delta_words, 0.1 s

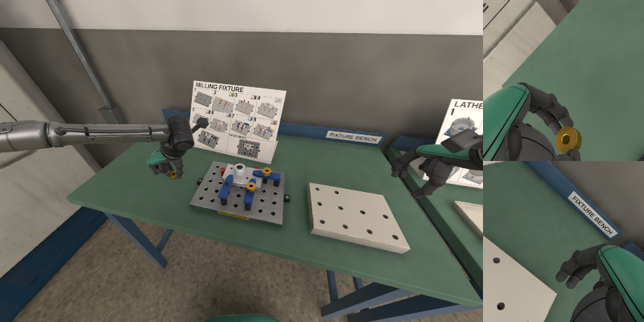R 408 296 262, 0 100 -1, 14 1 99, 50, tips 15 15 124, 24 79 125, 6 79 125, -10 40 66, -22 39 60. L -224 386 380, 0 100 1, 89 1 -46, 24, tips 16 -29 124, 23 -68 125, 6 -68 125, -10 -41 57, -22 -41 52. Base. Head -2 35. Camera 473, 0 66 75, 100 0 0

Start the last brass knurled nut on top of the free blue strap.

R up 1 tipaway 0 open 1t500499500i501501500m500500500r500500499l500500500 L right 45 up 12 near 8 ccw 9 close 15t502475491i498513496m500513495r499499499l500500500
